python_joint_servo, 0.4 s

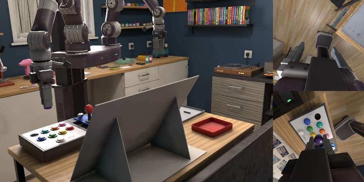R joints 71 32 36 68 1 44 52, 210 -622 984, 1 0 -100, -83 56 0, 32. L joints 0 13 9 121 0 37 0, 379 189 1087, 0 0 -100, 0 -100 0, 94. Torso joints 796. Base. Camera 886 -1358 1263, -38 89 -25, 92 39 -3
right.servo_j([1.242, 0.562, 0.629, 1.187, 0.012, 0.763, 0.914])
right.gripper.move(0.032)
left.servo_j([0.006, 0.235, 0.155, 2.112, 0.000, 0.640, -0.007])
left.gripper.move(0.094)
torso.move(0.796)
base.move(0.000, 0.000, 0.000)

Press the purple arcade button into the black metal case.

right.servo_j([1.341, 0.818, 0.580, 1.002, 0.001, 0.733, 0.823])
right.gripper.move(0.000)
left.servo_j([0.008, 0.236, 0.156, 2.112, 0.000, 0.639, -0.008])
